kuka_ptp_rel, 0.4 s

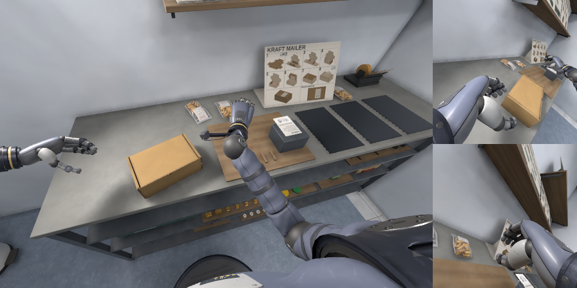R joints 12 10 -20 112 -52 -61 51, 608 -248 983, 66 -38 -65, 59 -28 76, 29, tips 15 25 125, 21 69 125, 4 69 126, -13 69 122, -28 72 110. L joints 99 66 -126 81 -6 53 143, 523 290 990, -33 -75 -57, -92 40 0, 63, tips 15 -8 125, 21 -86 125, 4 -85 125, -12 -86 122, -28 -88 109. Torso joints 714. Base. Head -16 50. Camera 124 -20 1421, 62 -17 -77, -27 -96 0

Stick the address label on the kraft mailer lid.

R: PTP_REL {A1 7.15, A2 2.96, A3 -7.91, A4 -9.42, A5 -10.48, A6 -17.35, A7 12.19}
R: GRIP(28.8)
L: PTP_REL {A1 0.04, A2 0.00, A3 -0.01, A4 -0.03, A5 -0.01, A6 0.05, A7 0.04}
L: GRIP(62.4)
